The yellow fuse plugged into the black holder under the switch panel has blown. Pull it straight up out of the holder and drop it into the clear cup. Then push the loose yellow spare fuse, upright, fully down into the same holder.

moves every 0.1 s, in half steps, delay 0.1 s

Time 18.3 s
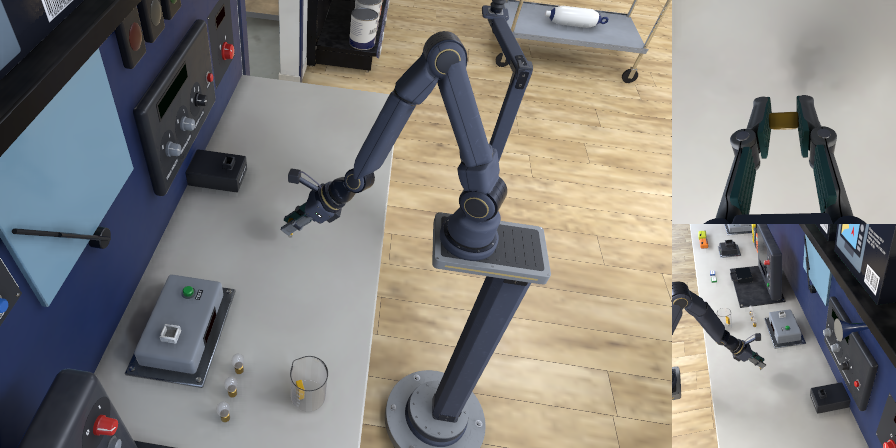C547 R486731465435575509515500599021e558623470

R436478582
R437478581
R437478581
R436480582
R436480582
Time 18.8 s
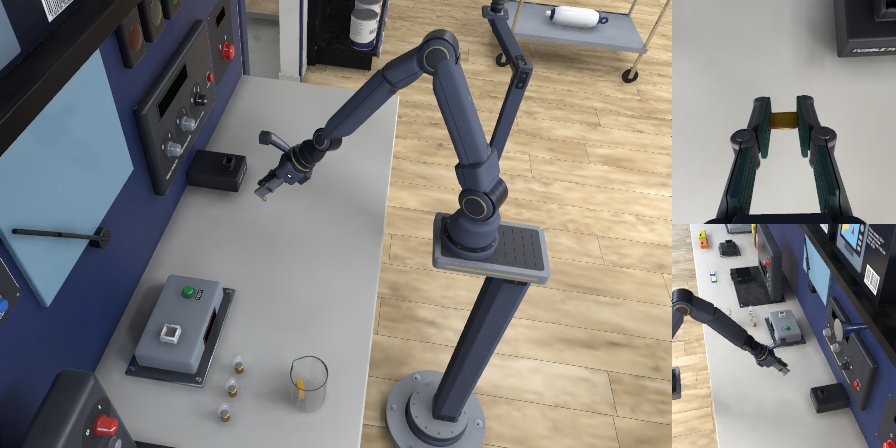C547 R468724488435575509514500599021e556626477

R437480581
R439482580
R440490575
R444498571
R449506562
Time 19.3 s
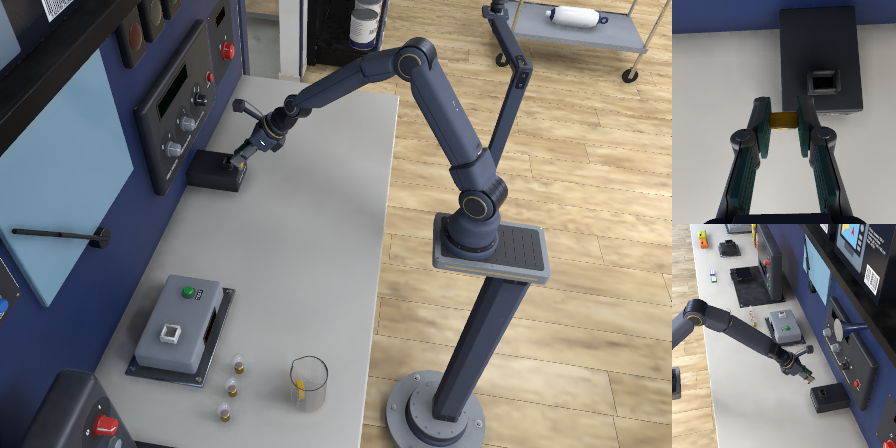C547 R451720510435575509514500599021e547634484

R456512555e465542519
R469512539
R481510523
R490506510
hold
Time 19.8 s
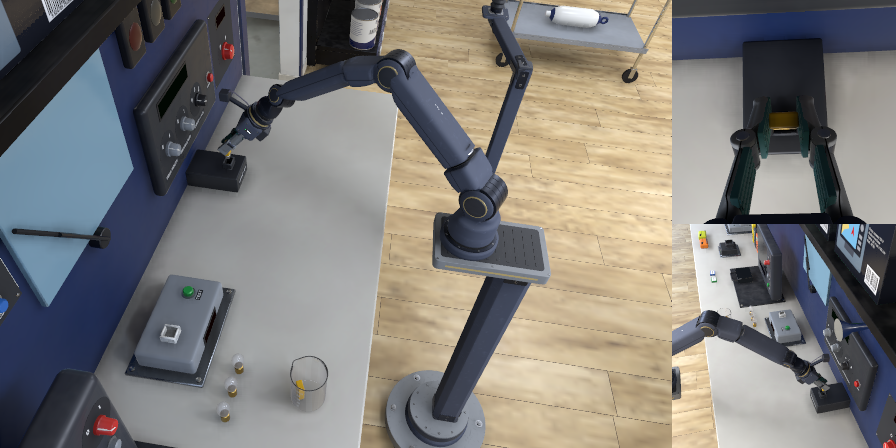C547 R442723522435575509514500599021e539644489

R500500500
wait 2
R501504499
R503508500
R503514500
R501518499
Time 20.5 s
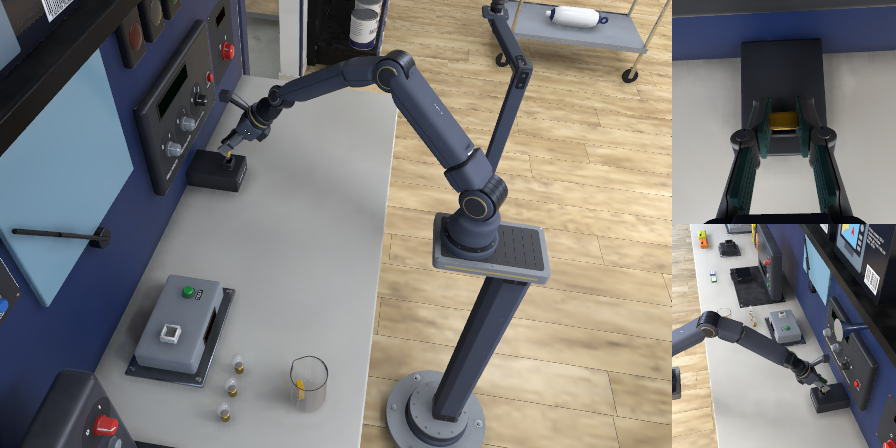C547 R443723522434575510515500599021e539644489

R499518499
R500516500
R500512500
R500510500
R500508500
